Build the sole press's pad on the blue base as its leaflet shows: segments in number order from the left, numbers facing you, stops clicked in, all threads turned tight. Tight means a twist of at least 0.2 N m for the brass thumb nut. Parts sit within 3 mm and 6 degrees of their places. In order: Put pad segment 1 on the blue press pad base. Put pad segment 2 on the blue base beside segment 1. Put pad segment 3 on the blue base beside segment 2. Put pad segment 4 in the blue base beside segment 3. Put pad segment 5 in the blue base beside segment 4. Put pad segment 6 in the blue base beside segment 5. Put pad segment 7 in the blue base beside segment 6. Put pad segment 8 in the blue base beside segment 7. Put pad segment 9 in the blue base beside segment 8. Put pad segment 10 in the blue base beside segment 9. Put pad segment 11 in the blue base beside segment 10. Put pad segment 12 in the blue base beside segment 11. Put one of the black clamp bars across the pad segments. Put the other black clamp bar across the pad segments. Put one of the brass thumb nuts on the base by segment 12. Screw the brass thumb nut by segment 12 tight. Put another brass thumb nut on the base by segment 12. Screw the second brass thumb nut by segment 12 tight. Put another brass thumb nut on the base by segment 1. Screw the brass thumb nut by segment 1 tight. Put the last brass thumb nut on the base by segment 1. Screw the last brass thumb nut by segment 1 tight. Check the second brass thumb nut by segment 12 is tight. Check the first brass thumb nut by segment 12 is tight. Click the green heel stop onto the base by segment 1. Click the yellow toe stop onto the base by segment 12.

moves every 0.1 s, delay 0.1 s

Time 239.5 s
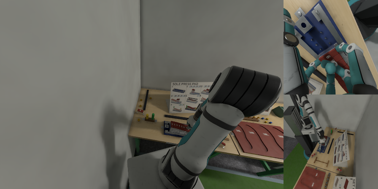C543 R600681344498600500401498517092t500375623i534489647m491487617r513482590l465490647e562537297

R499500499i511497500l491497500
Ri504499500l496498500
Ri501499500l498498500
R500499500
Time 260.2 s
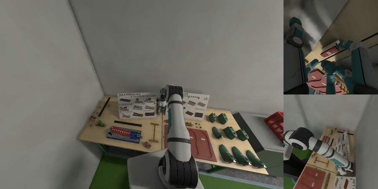C543 R559726422496598479598499479083t500388635i545485647m491487617r513482590l455486647e552599357

R500502499t500504503
Rt500504502
Rt500501501
Ri490503500l510503500
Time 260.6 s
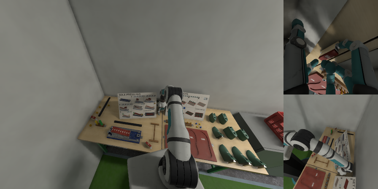C543 R559729422496598480598499479080t500394639i545485647m491487617r513482590l455486647e552601358

Rl509503501
Rt500502500i490503500l509503501
Ri492503499l508502500
Rt500501500i493502499l506502499
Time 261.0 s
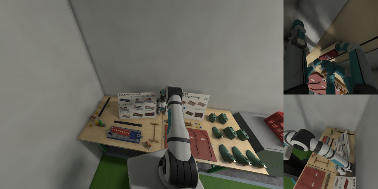C543 R559729422496598480598499479079t500394639i536488647m491487617r513482590l464488647e552601358

Rt500498499i491503499l507502499
Ri489503498l511503497
Ri488502497l514503496
Ri486502496l515502495
Ri484501495l516501495
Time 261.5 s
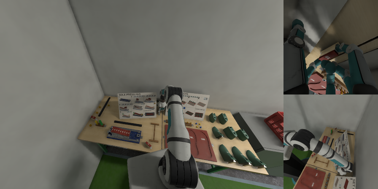C543 R559729422496598480598499479080t500393638i534490648m491487617r513482590l465490648e552601358

Ri484500494l517499494
hold
R500499499
R500497499
